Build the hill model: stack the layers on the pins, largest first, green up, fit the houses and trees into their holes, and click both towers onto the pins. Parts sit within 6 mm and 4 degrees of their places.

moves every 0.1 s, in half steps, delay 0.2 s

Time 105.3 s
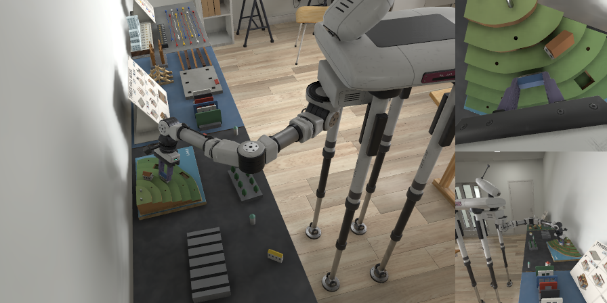C543 R412754494476594477429499570047e502699458

hold
R501482501
R501452501
R508438514500508497503e503466500
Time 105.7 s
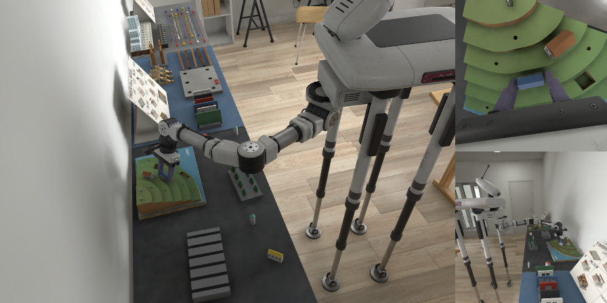C543 R412755494476594477429499570051e502699457

R517452536500522497500e504468499
R525476556500534494500
R528494563500538494500
R530500565500540494500
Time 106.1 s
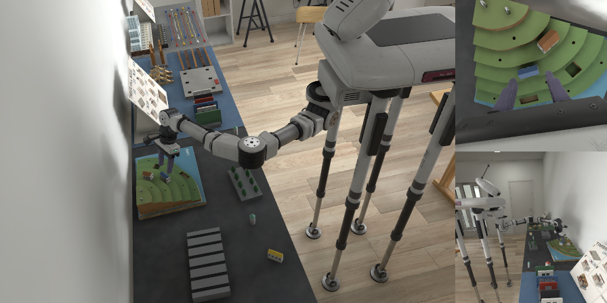C543 R414745499475595479436500577054e502694458

R530506565500540494500
R530506565500540494500
R528506566500540494500e491496511
R531504566500540494500
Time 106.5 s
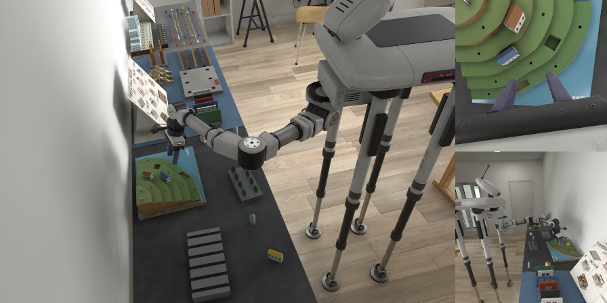C543 R420745512474596486460502591054e502694458

R531502566500540494500
R530504565502540493500
R530504565502540493500
R530506565500540494500
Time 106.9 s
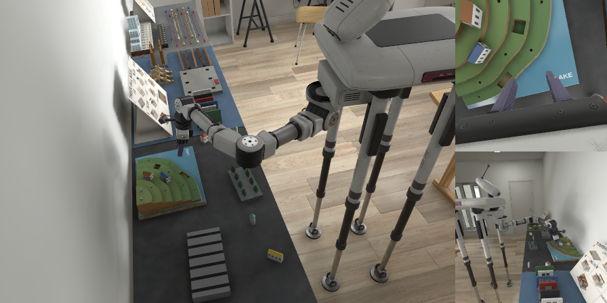C543 R427745525475596493487504599054e500694459

R533504565500540494500e487502518
R533504565500540494500e483500523
R531504564500538494500e482500528
R530506565500540494500e482506528
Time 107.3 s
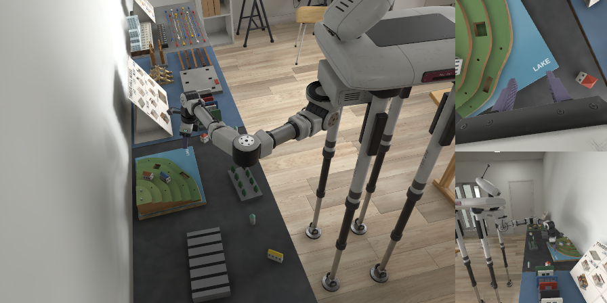C543 R433746538478598500515503599054e498696463

R530504565500540494500e483504526
R533502565500540494500
R533504565500540494500
R530504562500538494500
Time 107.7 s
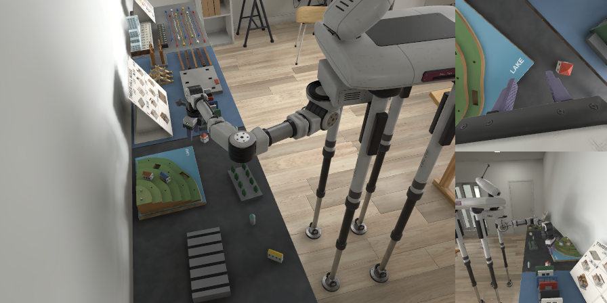C543 R439747551482598505542503591054e494696468

R529506558500536494500
R526512549500530494500
R520520536500522497500
R512520522500514497500e494502514
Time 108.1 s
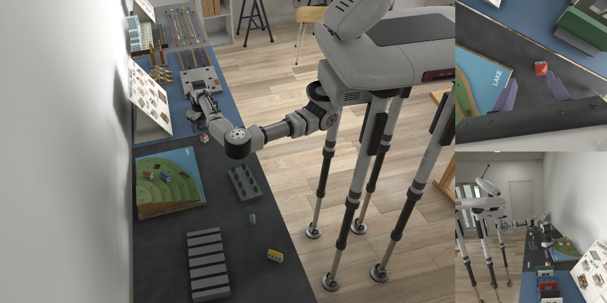C543 R446748564488599509564501576054e491698475

Re498496504
hold
hold
R500500500
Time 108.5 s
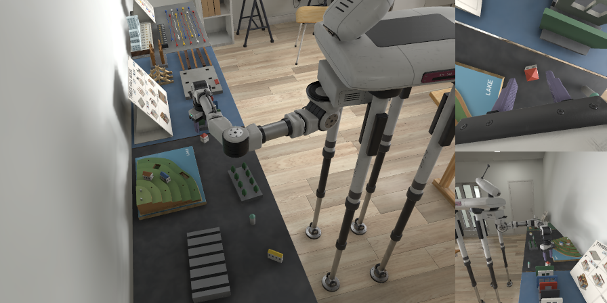C543 R448751568490599510571500571054e489699478

hold
hold
R500502500
hold
R500502500
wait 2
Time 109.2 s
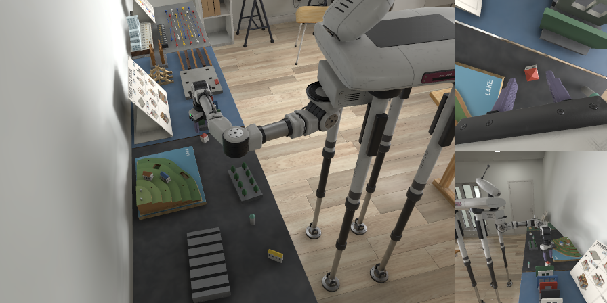C543 R448751568490599510571499571054e489699478

R502526496
R503552494501502501500
R503562494
R502550496
R501530499
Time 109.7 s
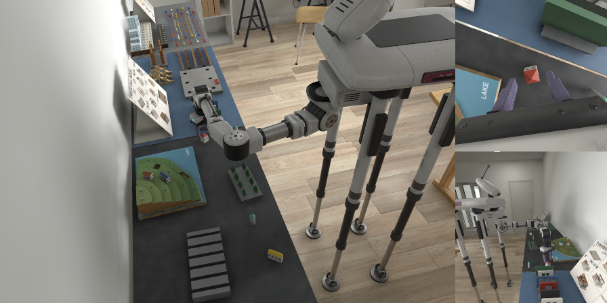C543 R448758567490599511571499570054e489702477

R500512500
hold
R500500500499500501460
R500500500500500500460
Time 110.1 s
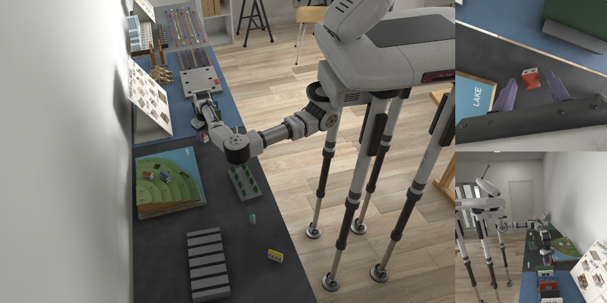C543 R448763567490599511571499570054e490706476

R500500500500502500460
R500500500500500500460
R500500500500500500466
hold
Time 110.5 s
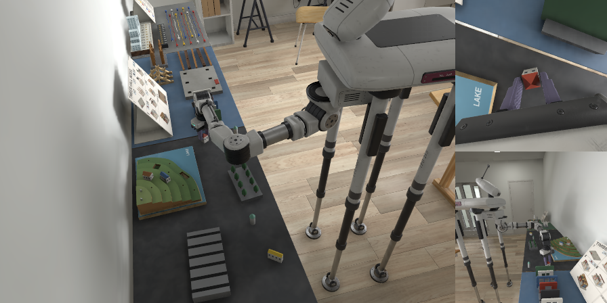C543 R448763567490599511572500570028e490706476

R499494499
R496472496
R488450487500496500500e500466497
R466450466500490500500
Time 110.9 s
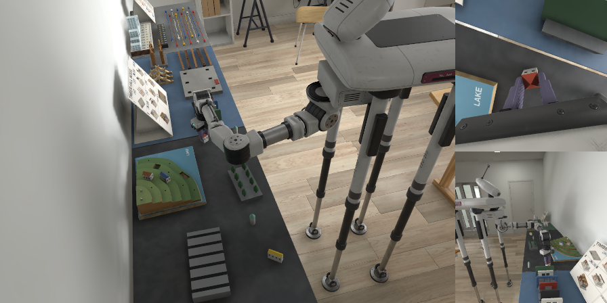C543 R448763566490599511572500570027e490706476

R443466441500482500500
R428480428500478500500
R424482423500478500500
R427484423499478501500e508490485
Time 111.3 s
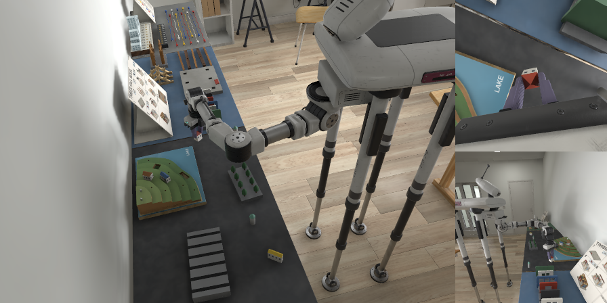C543 R440754558489599510565499576027e491701474

R427484423499478501500
R425484425499478501500
R424486423500478500500
R424484423499478501500
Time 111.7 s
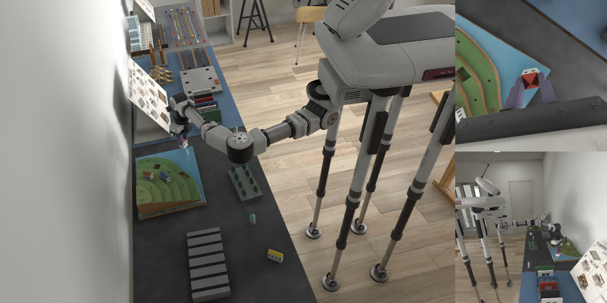C543 R425751543488599508553500585027e493699471

R427484423499478501500e495482513
R427484426499480501500e494478517
R431486431499480501500
R444500445499484501500
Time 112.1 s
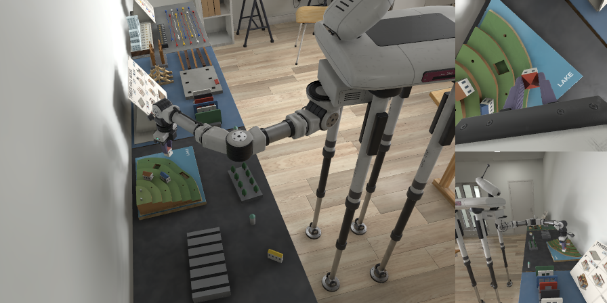C543 R410748527487599506539500592027e492698472

R462520462499488501500
R480524481
R493518493
R500510500
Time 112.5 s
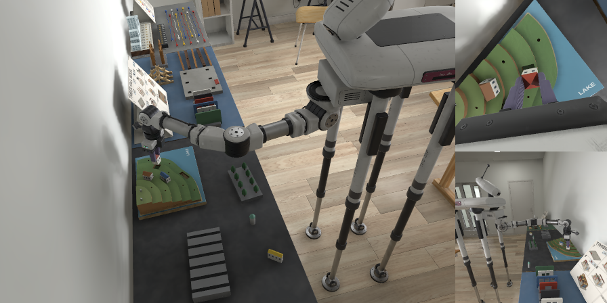C543 R399749517486599504530500595027e490697477

R501504501
hold
hold
hold
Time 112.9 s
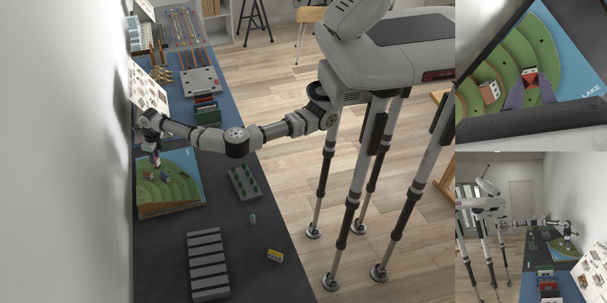C543 R399751517486599504530501595027e490699477

hold
R499504499501496499500
R497508497
R497512497501496499500
R500512500
R500514500
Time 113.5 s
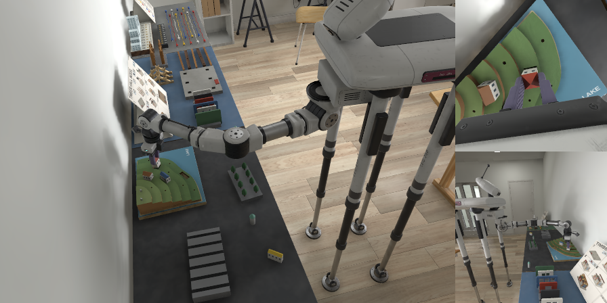C543 R399752517486599504528500596027e489699477

R500514500
R500516500
R499516501
R500510500
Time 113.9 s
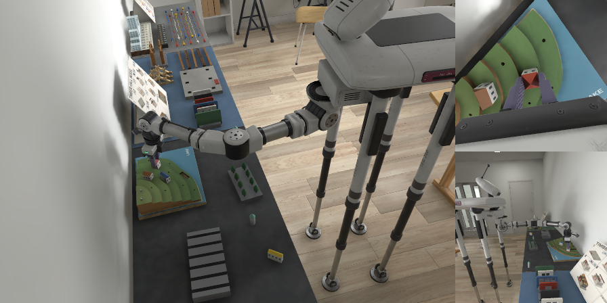C543 R399754517487599504527499596027e489701477

hold
R500502500
hold
hold
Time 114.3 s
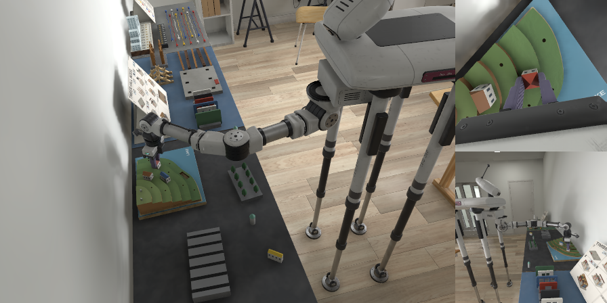C543 R399756517486599504527499596027e489702477

R500502500500500500510
hold
hold
hold
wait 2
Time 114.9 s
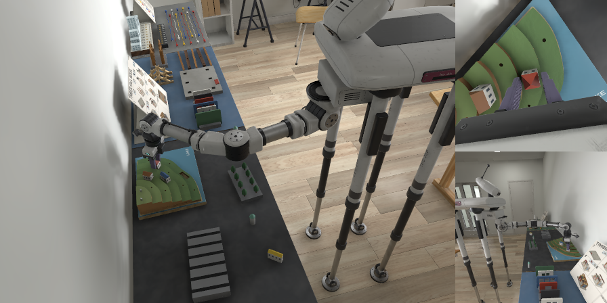C543 R399756517486599505527499596037e489702477

R500484500
R500454500
R515438486500496500500e511464479
R543446464499486501500e531470442
R566468439498478504500e555482406
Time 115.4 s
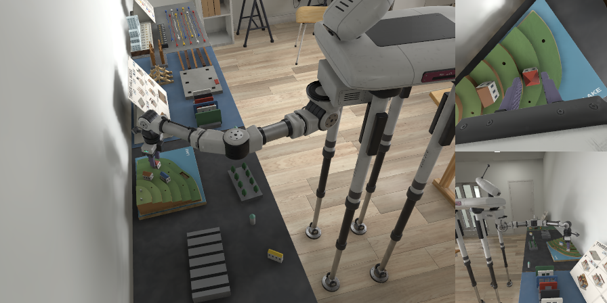C543 R399750517486599505527499596037e489700477

R579488427498474504500e567494398
R584492423500472503500e575490401
R587496423499472501500
R585498421499472501500
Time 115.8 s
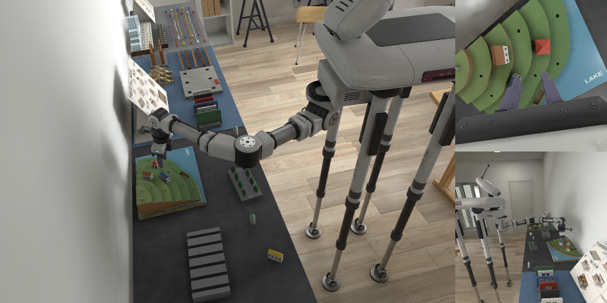C543 R412744505483599501512501599037e499696462

R584498423500472503500
R585498421498472504500e586498431
R587498423497472503500e592490437
R587498423497472503500
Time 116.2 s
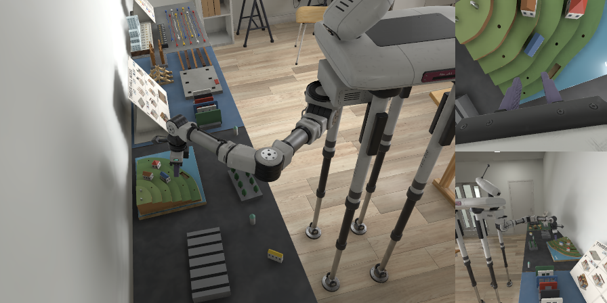C543 R429744489481598497493502600037e515695445

R585500421499472501500
R585500421500472503500
R585502421500470503500e601498462
R587502423498470504500
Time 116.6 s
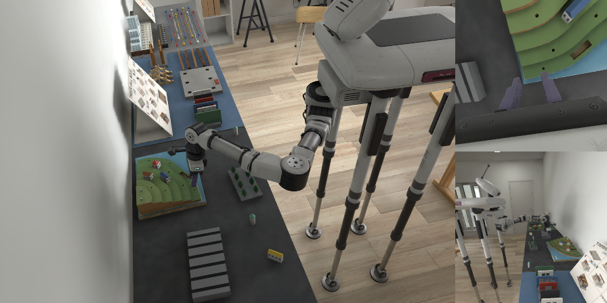C543 R446743473479597491474503596037e533694433

R587504423497472503500
R587504423499472501500
R585506421499472501500
R587506423498472504500e606502495
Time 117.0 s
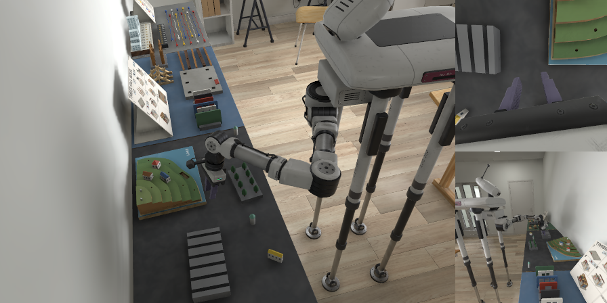C543 R463744457479597486455503589037e555695426

R585508424498472504500
R568506441497478503500e576520503
R534504469
Re496568501
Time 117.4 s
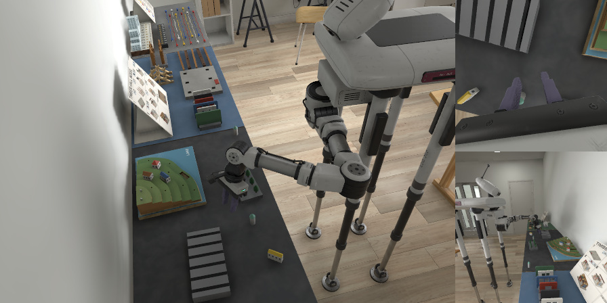C543 R481745442479596481438502578037e576696425

R500502500e486590502
Re479592506
R500498500e478572509
Re475574512
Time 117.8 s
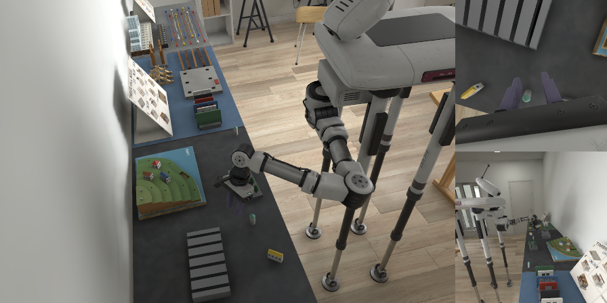C543 R483745439480596480436503577037e580709425

R510502491500496500539e494564514
R543506461499486501500e538546514
R573508435498476504500e576528517
R587508423498472504500e590522521
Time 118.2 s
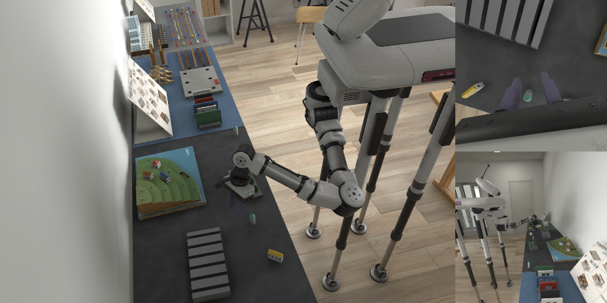C543 R485746438480596479435503576037e577723427

R585510424498472504500e588518525
R585510424497472503500e582514527
R584510426497472503500e578514529
R581510428498474504500e569514531
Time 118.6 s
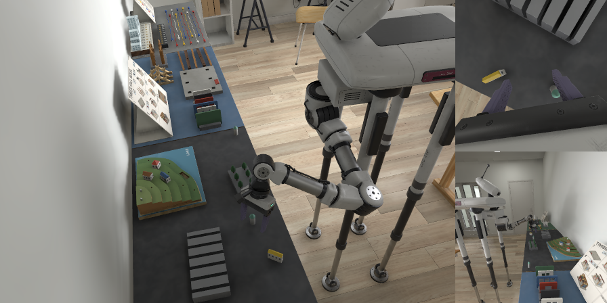C543 R501748423481595475421501562076e593728431

R571514438500478503500e557514529
R551520455499484501500e539514524
R531524474497488500500e523512517
R513516488
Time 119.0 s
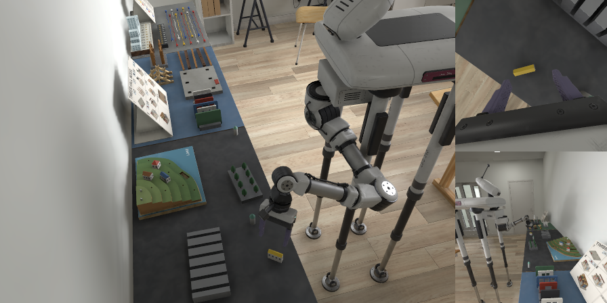C543 R517750409484594471412500548076e608731438

R504504496500498500500
hold
hold
hold
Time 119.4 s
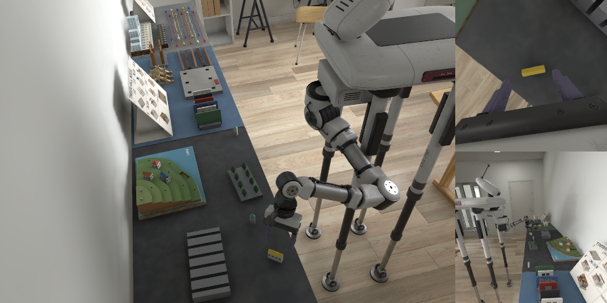C543 R519753407485594470410500544076e611733440

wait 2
Re490520504
Re480540508
R499502501e474546510
R496514496e481536509
R491530490499502501500e491526511
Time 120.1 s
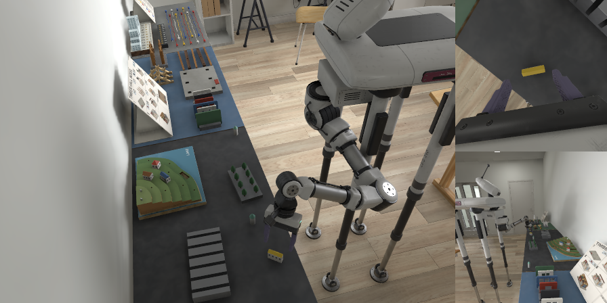C543 R519752407485594470410500545076e609737441

R488540487
R489542488497502500500
R493538493
R496534496
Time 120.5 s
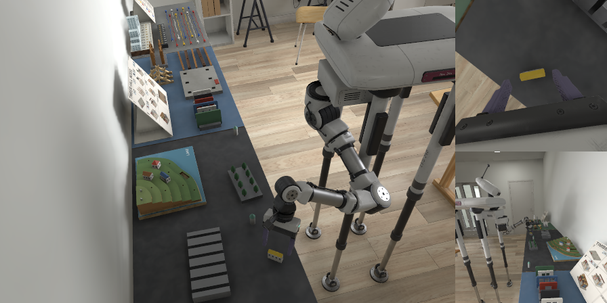C543 R518757405484594469411499545076e606743443

R499522499
hold
hold
R500498500500500500460
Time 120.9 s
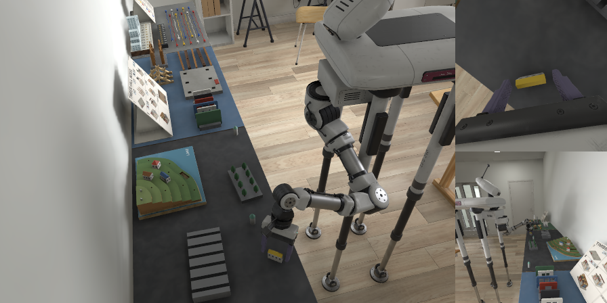C543 R517764404484594469411500546076e606746445

R500500500500500500460
R500500500500500500460
hold
R500500500500500500460
R500500500500500500490
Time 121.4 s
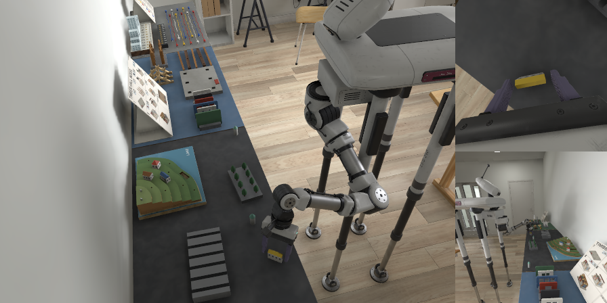C543 R517764404484594469411500546063e606746445

R500498500500500500490
R497480503500502500490e506472486
R491454508e513436469
R472450531500504500500e506410456
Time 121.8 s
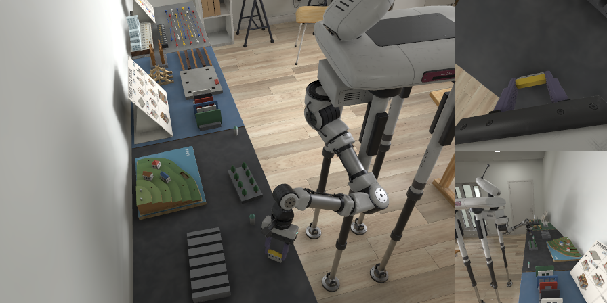C543 R517764404484594469411500546049e606746445

R447468560501504501500e485414454
R429486579501506501500e461446460
R424492583501508501500e446454462
R426494585500510500500e435458465
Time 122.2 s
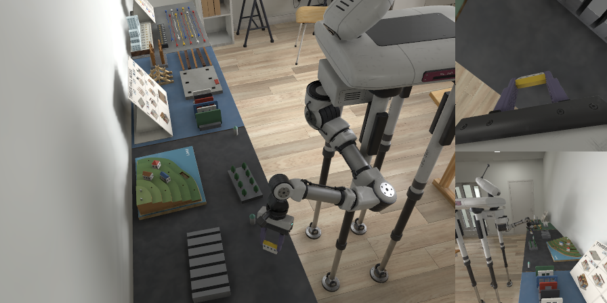C543 R511756410483594469412500548049e607731437

R426492585500508500500e425468469
R426494585503508500500e416460471
R424494583503508500500e413458474
R424492583501508501500e406468481
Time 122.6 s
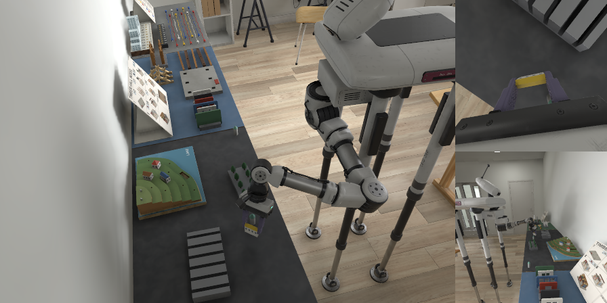C543 R496755428482594470415500552049e594723430

R424492583501508501500e399486490
R424492583500508500500e396466493
R424494583500508500500e397454497
R426494585500508500500e398468504
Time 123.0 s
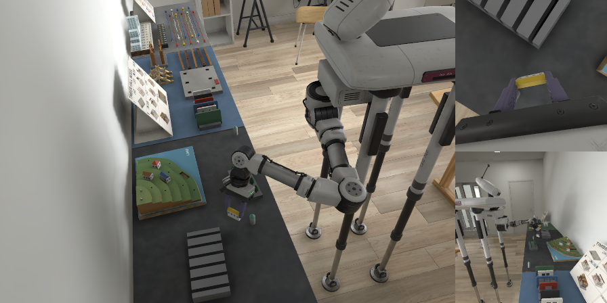C543 R481753445480594472418499557049e575717426

R426492585501508501500e393486517
R424492583501508501500e396492523
R424492583501508501500e398490528
R424494583500508500500
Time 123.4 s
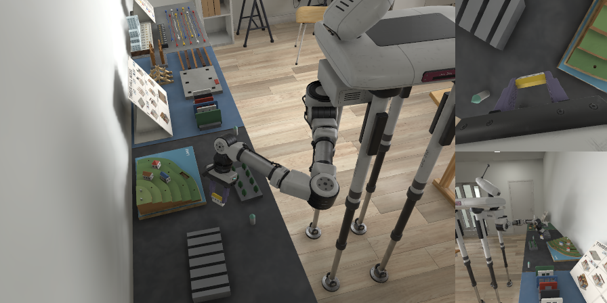C543 R466752462479594473421499561049e553710427

R426492585500508500500
R426494585501508501500
R427492583501508501500e413490550
R427494580501508501500e416486556
